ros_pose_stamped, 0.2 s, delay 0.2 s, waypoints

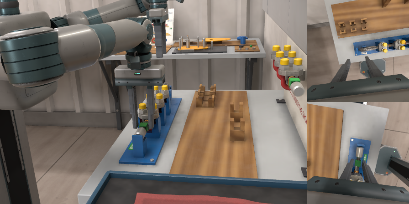R 529 -138 70, 0 0 -100, -100 -6 0, 34. L 486 271 191, 0 0 -100, 6 -100 0, 60. Camera 818 -1006 447, -27 91 -33, 96 26 -6
right_pose: {position: {x: 0.5286, y: -0.1378, z: 0.0700}, orientation: {x: 0.728, y: -0.685, z: 0.000, w: 0.003}}
right_gripper: {position: 0.0341}
left_pose: {position: {x: 0.4859, y: 0.2708, z: 0.1908}, orientation: {x: 1.000, y: 0.028, z: 0.001, w: 0.001}}
left_gripper: {position: 0.0601}

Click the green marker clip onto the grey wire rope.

right_pose: {position: {x: 0.5283, y: -0.1389, z: 0.0976}, orientation: {x: 0.728, y: -0.686, z: 0.002, w: 0.001}}
left_pose: {position: {x: 0.4863, y: 0.2709, z: 0.1902}, orientation: {x: 1.000, y: 0.027, z: 0.001, w: -0.001}}
